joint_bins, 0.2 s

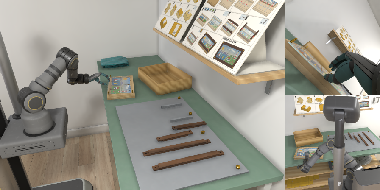R joints -29 51 44 106 57 -101 -42, 432 344 55, 75 -12 -65, 65 -10 76, 20, tips 13 23 104, 17 56 106, 4 55 106. Torso joints 438. Base. Camera 362 -1012 631, 20 87 -45, 97 -24 -3

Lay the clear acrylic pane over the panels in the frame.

129 128 127 126 126 131 127 64 128 128 128 128 128 128 128 128 128 128 128 128 128
